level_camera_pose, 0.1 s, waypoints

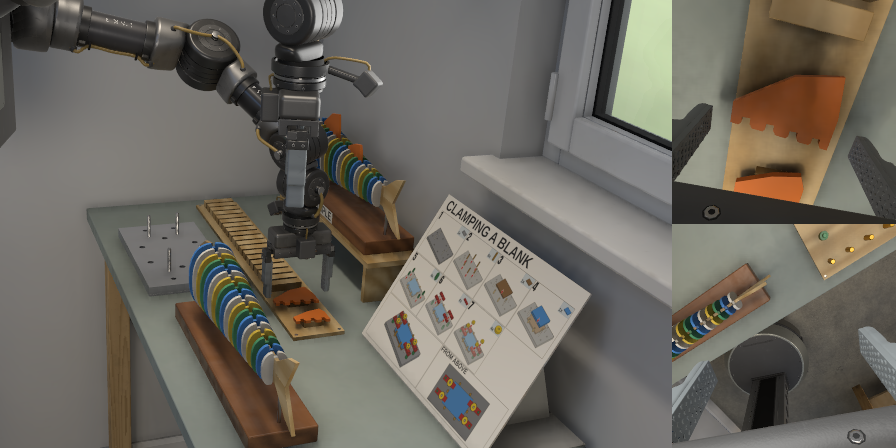R -26 393 1135, 0 100 0, 6 0 -100, 110. L -22 784 1650, 0 100 0, 92 0 38, 106. Base. Camera 835, 2 37 93, 100 -7 0
R494598534500600500506500400110 L494696662500600500592500538106 B500500500

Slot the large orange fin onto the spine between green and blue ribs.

L494702662500600500592500538106
